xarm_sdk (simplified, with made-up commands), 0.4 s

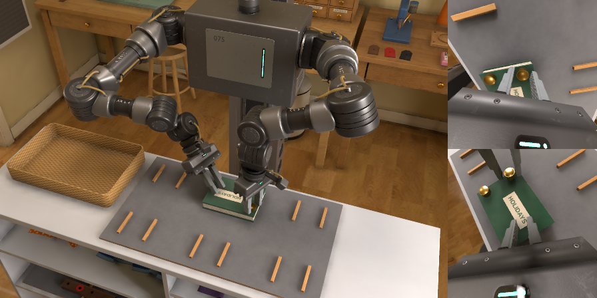R 415 36 51, 23 61 -76, 94 -35 1, 20. L 450 158 54, 0 0 -100, 90 -43 0, 33. Base. Camera 1309 403 1053, -70 -27 -66, -35 94 -1
right.set_servo_cartesian([414.6, 36.1, 50.6, 179.5, -40.8, 69.9])
right.set_gripper_position(155)
left.set_servo_cartesian([449.8, 157.6, 54.5, 179.9, -0.2, 64.8])
left.set_gripper_position(257)
base.move(0.0, 0.0, 0.0)

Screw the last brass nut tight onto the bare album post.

right.set_servo_cartesian([414.8, 35.9, 46.7, 179.6, -40.4, 69.9])
left.set_servo_cartesian([450.6, 157.5, 53.6, 180.2, 0.1, 121.2])
